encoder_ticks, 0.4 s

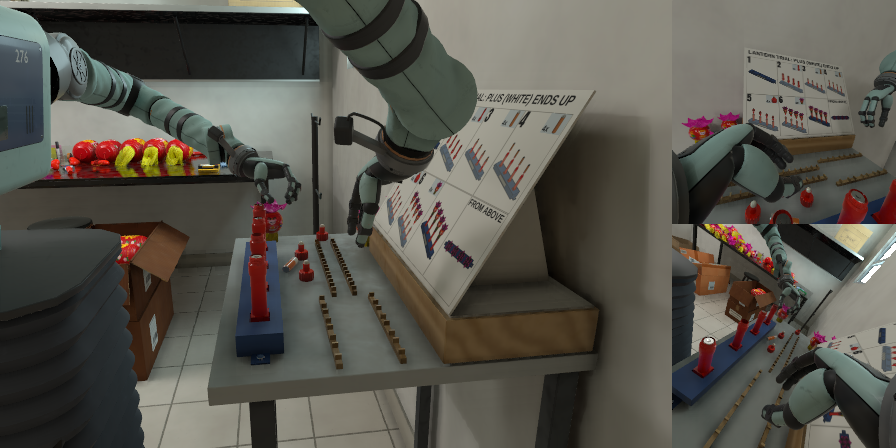R joints 111 43 -121 75 -25 59 91, 520 -70 932, -24 1 -97, 4 100 0, 30, tips 13 18 105, 18 60 105, 4 61 105. L joints 11 84 -30 126 49 -7 85, 429 224 915, 11 -80 -59, -99 -5 -11, 19, tips 13 -24 104, 18 -55 105, 4 -56 105. Torso joints 229. Base. Camera 405 -629 1107, 14 95 -28, 99 -15 0
3310,2534,671,2906,1763,2720,3089,30,13,18,105,18,60,105,4,61,105,2177,3003,1708,3478,2608,1965,3011,19,13,-24,104,18,-55,105,4,-56,105,229,0,0,2048

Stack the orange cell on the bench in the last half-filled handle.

3311,2535,671,2908,1763,2719,3089,30,13,17,105,18,60,105,4,60,105,2588,2993,1383,3449,2827,1662,2841,21,13,-23,104,18,-56,105,4,-56,105,229,0,0,2048
